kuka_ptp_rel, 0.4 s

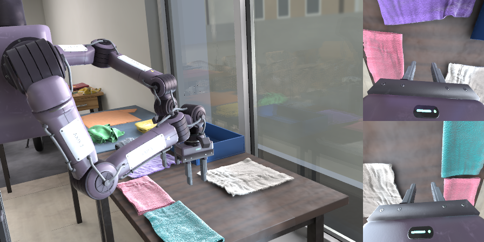R joints 15 -5 -16 91 -2 -106 -71, 504 -91 74, -1 0 -100, -100 0 1, 40. L joints 89 21 -114 84 -66 2 62, 502 99 74, -1 0 -100, 100 -1 -1, 40. Torso joints 788. Base. Camera 5 -1051 544, 42 87 -25, 89 -45 -8

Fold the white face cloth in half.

R: PTP_REL {A1 12.12, A2 -1.11, A3 5.50, A4 -17.18, A5 -1.45, A6 5.26, A7 -3.16}
L: PTP_REL {A1 -2.51, A2 -13.07, A3 -1.22, A4 -25.24, A5 -0.44, A6 8.38, A7 -9.79}
